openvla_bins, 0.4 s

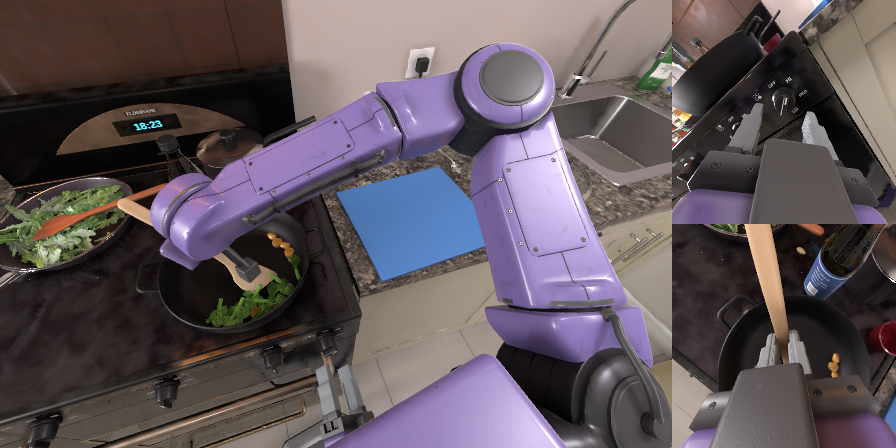R -244 30 492, -47 18 87, 40 -83 39, 16. L -1 284 542, -28 -73 62, 62 36 70, 56. Base. Head -26 50. Camera 1445, 0 -64 -77

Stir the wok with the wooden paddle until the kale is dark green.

102 124 113 139 77 99 0 128 128 128 128 128 128 152 128 128 128 128 128
